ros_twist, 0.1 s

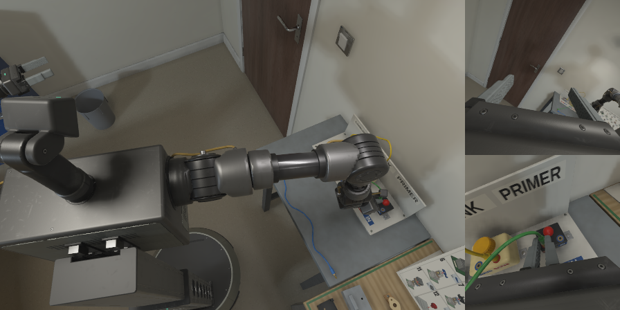R 79 -849 72, 7 -76 -65, -100 -8 -1, 11. L 535 207 518, 46 -88 -8, -83 -46 31, 110. Base. Camera -223 -325 1186, 46 -1 -89, -14 -99 -7

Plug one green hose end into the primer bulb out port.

right_twist: {linear: {x: 0.000, y: 0.001, z: -0.034}, angular: {x: 0.00, y: 0.00, z: 0.00}}
right_gripper: {position: 0.000}
left_twist: {linear: {x: 0.000, y: 0.000, z: 0.000}, angular: {x: 0.00, y: 0.00, z: 0.00}}
left_gripper: {position: 0.110}
cmd_vel: {linear: {x: 0.000, y: 0.000}, angular: {z: 0.00}}
